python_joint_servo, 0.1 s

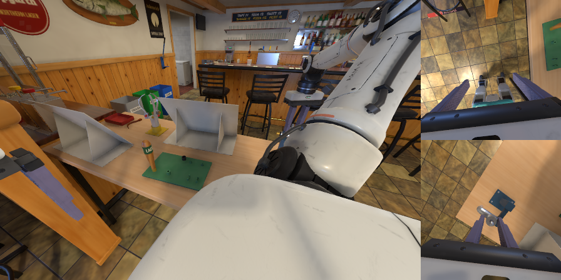R joints 30 139 -89 74 146 -70 165, -5 -737 1075, -1 1 -100, 87 49 0, 38. L joints 118 8 -88 90 118 -96 84, 371 -32 1156, 0 0 -100, 0 -100 0, 128. Torso joints 406. Base. Head -66 34. Camera 106 -81 1393, 34 -75 -57, -91 -41 0
right.servo_j([0.531, 2.430, -1.551, 1.287, 2.554, -1.228, 2.879])
right.gripper.move(0.038)
left.servo_j([2.055, 0.133, -1.530, 1.569, 2.053, -1.669, 1.471])
left.gripper.move(0.128)
torso.move(0.406)
base.move(0.000, 0.000, 0.000)
head.move(-1.150, 0.601)

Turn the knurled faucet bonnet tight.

right.servo_j([0.533, 2.431, -1.547, 1.290, 2.547, -1.228, 2.863])
right.gripper.move(0.044)
head.move(-1.149, 0.601)
